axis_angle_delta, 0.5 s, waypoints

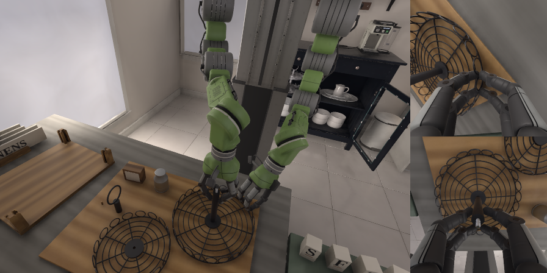R 554 4 126, 0 0 -100, 0 -100 0, 15, tips 18 -16 147, 18 15 147, -18 10 145, -18 -11 145. L 479 91 33, 31 -29 -91, -66 62 -42, 0, tips 18 7 145, 18 -7 146, -18 -6 146, -18 8 146. Base. Camera 946 89 614, -77 -26 -59, -36 93 6

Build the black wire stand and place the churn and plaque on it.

right position: 0.0 0.4 0.0; rotation: -0.01 -0.02 -1.00 11.4; gripper: 0.0; thumb: 0.0 0.3 -0.1; index: 0.0 -0.2 -0.1; middle: 0.0 0.1 0.0; ring: 0.0 -0.1 0.0
left position: 0.0 0.0 0.1; rotation: -0.50 -0.86 -0.11 0.4; thumb: -0.1 -1.2 -0.6; index: 0.0 2.6 -1.6; middle: 0.0 2.6 -1.6; ring: 0.0 -1.9 -0.9
base: 0.0 0.0 0.0
